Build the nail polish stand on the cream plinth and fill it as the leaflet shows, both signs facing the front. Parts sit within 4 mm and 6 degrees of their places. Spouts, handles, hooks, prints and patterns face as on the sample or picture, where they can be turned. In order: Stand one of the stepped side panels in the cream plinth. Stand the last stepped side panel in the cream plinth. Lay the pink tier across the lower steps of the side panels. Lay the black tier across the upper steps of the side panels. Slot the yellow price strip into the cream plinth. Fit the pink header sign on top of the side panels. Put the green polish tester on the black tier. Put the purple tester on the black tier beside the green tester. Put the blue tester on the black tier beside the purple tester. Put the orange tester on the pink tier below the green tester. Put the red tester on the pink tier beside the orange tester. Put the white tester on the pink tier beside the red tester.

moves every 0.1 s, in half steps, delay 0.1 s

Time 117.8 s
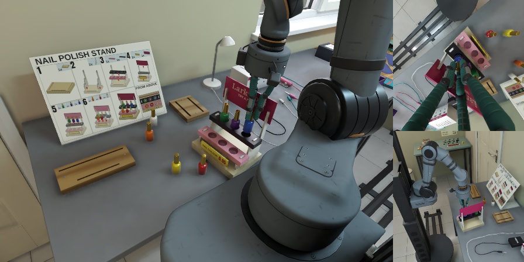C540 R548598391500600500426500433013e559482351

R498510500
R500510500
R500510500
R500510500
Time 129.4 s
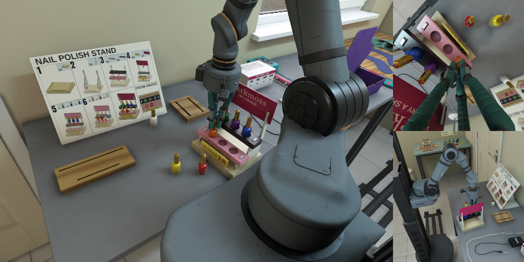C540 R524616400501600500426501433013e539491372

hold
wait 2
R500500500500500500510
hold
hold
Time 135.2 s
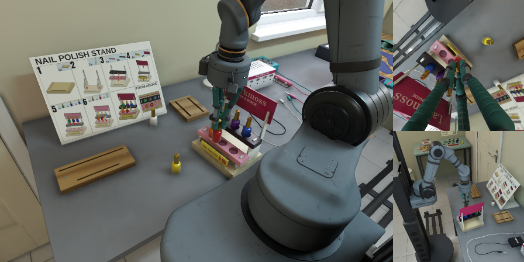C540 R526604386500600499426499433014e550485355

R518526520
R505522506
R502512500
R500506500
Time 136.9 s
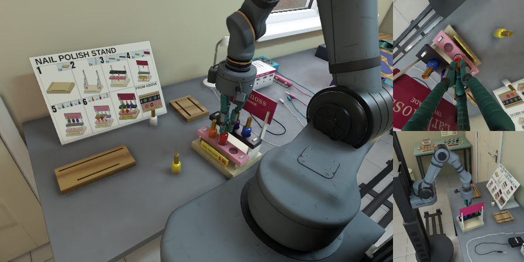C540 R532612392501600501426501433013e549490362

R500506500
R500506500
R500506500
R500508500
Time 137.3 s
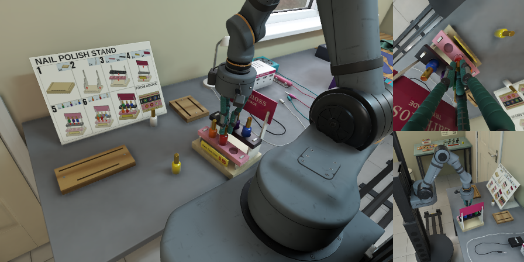C540 R532614392500600501426501433013e549491363

R500510500
R500508500
R500504500
R500504500
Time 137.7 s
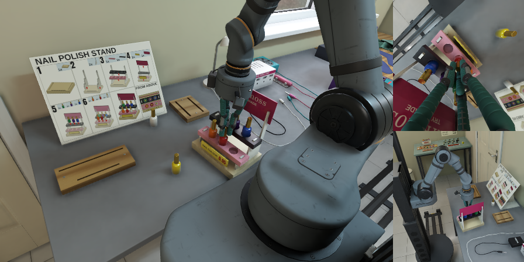C540 R532616392500600501426501433013e548492364

hold
R500500500
hold
hold
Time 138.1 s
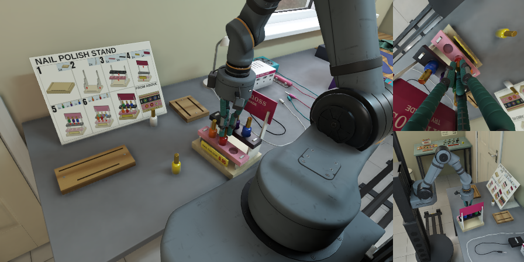C540 R532616392500600501426501433013e548492364

hold
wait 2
R500500500500500500510
hold
hold
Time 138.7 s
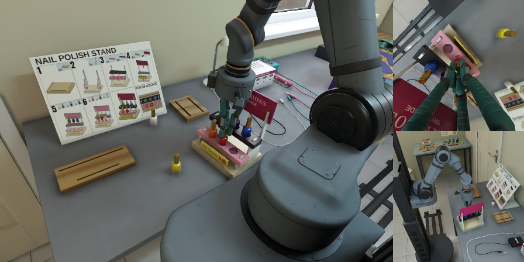C540 R532616392500600501426501433013e548492364

hold
R500498500
R500484500
R500468500
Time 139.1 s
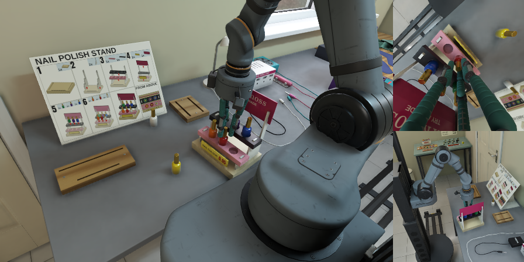C540 R532615392500600501426501433024e548491364

R498458500
R496458502
R483470511
R464482523500500500515
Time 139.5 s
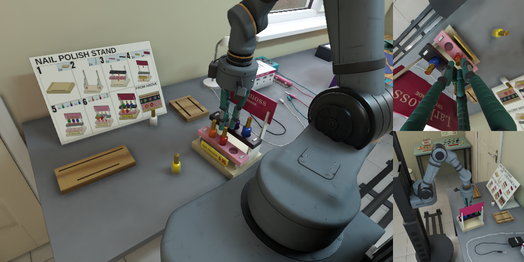C540 R531607392500600501426501433024e551488359

R439492537
R422498548
R411504555
R409508557500500500500
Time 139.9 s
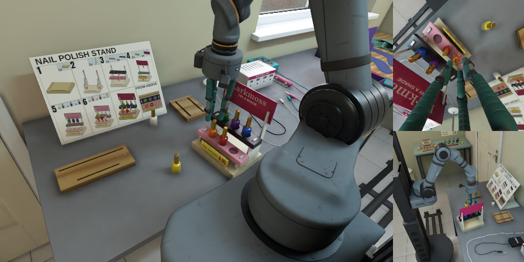C540 R519605399500600501426501433035e544489364

R409510557
R409512557
R409512557
R409514555
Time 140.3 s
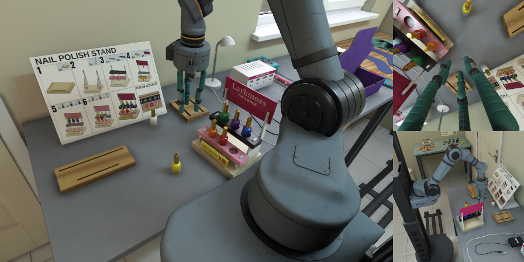C540 R500607411501600500426500433039e528497374

R409520555
R413526555502500502500
R424532550
R436538541
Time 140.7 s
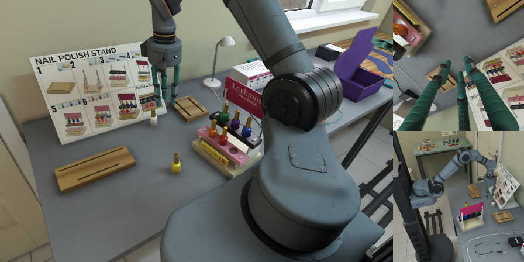C540 R480611423501600499426500433039e513507384

R460536525
R483530513
R498516504
hold
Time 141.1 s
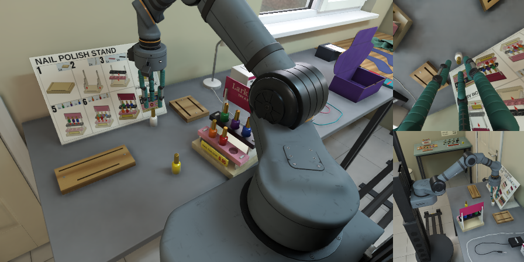C540 R471619429501600499426500433039e504517389

R500500500
R500500500500500500500
hold
hold
R500518500e502514502
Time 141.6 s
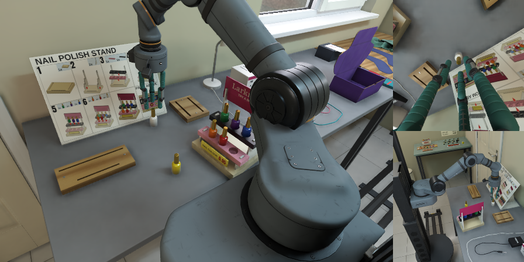C540 R471619429500600500426500433039e504517389

R498534500e500528506
R498542500e495528508
R500538500
R500526498
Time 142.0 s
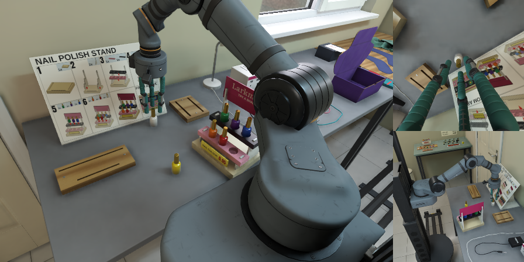C540 R471625429500600500426500433039e504521390

R500512500
hold
hold
R500500500500500500468
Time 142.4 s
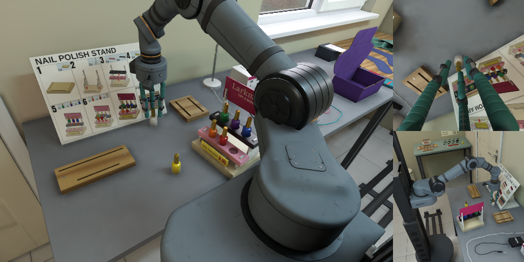C540 R471629429500600500426500433039e503523391

hold
hold
hold
hold
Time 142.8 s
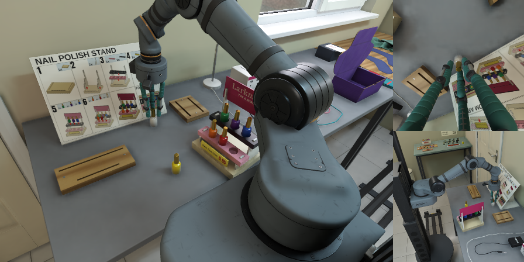C540 R471629429500600500426500433024e503523391

hold
hold
hold
hold
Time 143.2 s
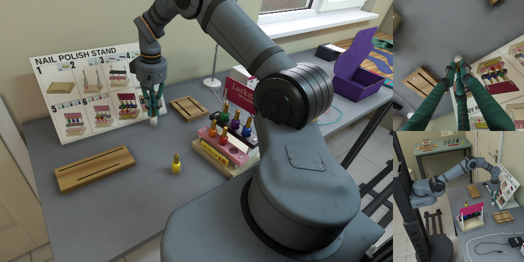C540 R471629429500600500426500433014e503523391

hold
hold
hold
R504488494
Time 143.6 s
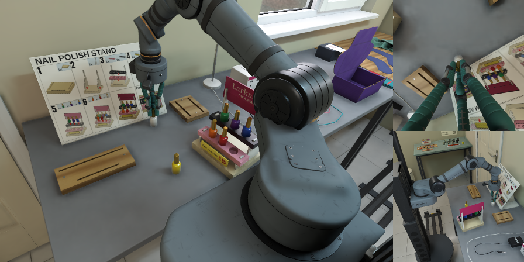C540 R471629429500600500426500433014e503523391

R513474487
R532464471
R554464452
R569464437
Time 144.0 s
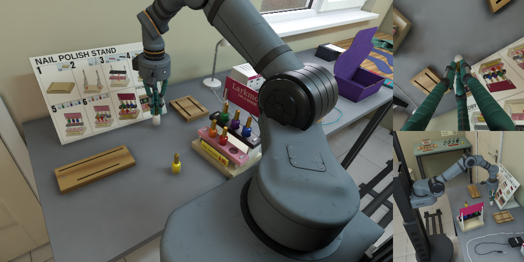C540 R476624425500600501426500433014e507518388

R576466430
R580468426
R580470424
R580472424
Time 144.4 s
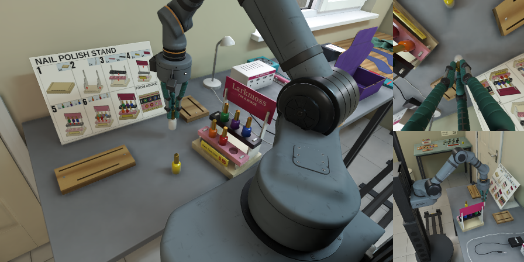C540 R492616410499600501426500433014e520504378

R582472426
R582472426
R582474428
R586474431496500498500
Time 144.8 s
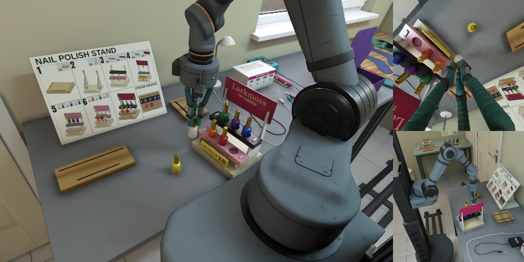C540 R509610394499600501426500433014e535492365

R589474437
R592478449
R591482463
R575490490
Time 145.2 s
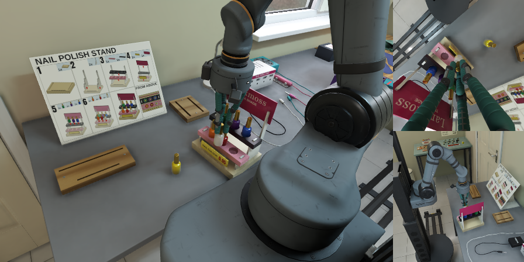C540 R529605381500600500426500433014e550485353

R553500512
R531518519e511512515
R515528513
R506522504
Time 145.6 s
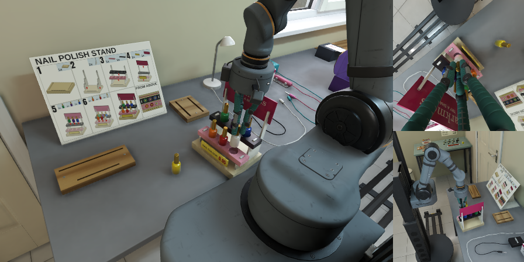C540 R539607383500600499426499433014e557485351

R500512500
hold
R500502500
hold
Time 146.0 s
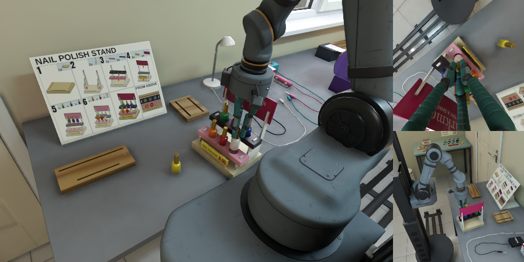C540 R539609383500600499426500433014e556486354

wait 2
R500502500
R502508500502500500500
R502510500
R500510500
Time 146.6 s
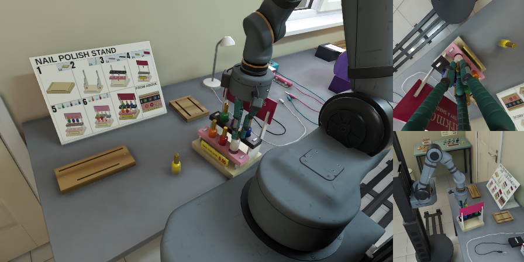C540 R539610383500600500426500433014e556487354

R500510500
R500510500
R500508500
R500506500
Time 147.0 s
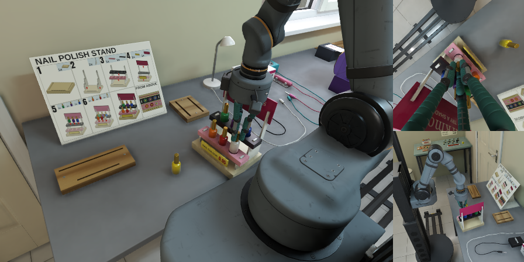C540 R539612383500600500426500433014e555488356

R500504500
R500504500
R500506500
R500510500
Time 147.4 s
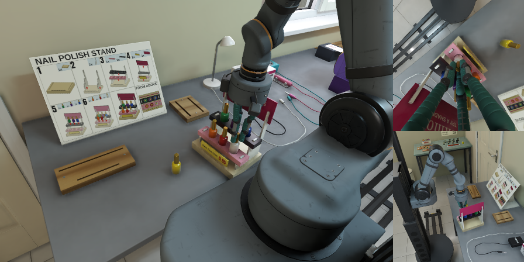C540 R539613383500600500426500433014e555488357

R500510500
R500508500
R500506500
R500504500
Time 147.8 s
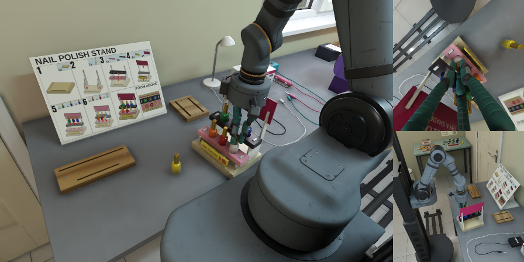C540 R539615383500600500426500433014e554489358

R500506500
R500500500
hold
hold
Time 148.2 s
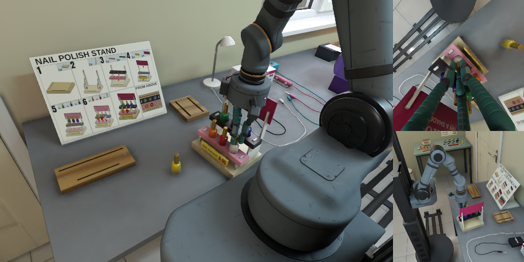C540 R539615383500600500426500433014e554489358

hold
hold
hold
R500500500500500500510
hold
